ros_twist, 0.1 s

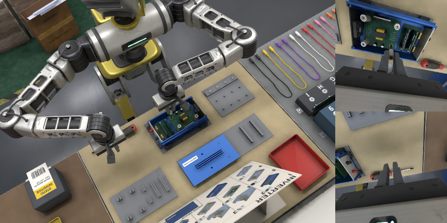R 368 -250 120, 0 0 -100, 5 -100 0, 11. L 316 9 97, 0 0 -100, 4 -100 0, 13. Base. Camera 835 -209 1155, -43 17 -89, 48 87 -7

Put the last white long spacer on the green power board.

right_twist: {linear: {x: 0.000, y: 0.000, z: 0.000}, angular: {x: 0.00, y: 0.00, z: 0.00}}
right_gripper: {position: 0.011}
left_twist: {linear: {x: -0.001, y: -0.002, z: -0.011}, angular: {x: 0.00, y: 0.00, z: 0.00}}
left_gripper: {position: 0.000}
cmd_vel: {linear: {x: 0.000, y: 0.000}, angular: {z: 0.00}}
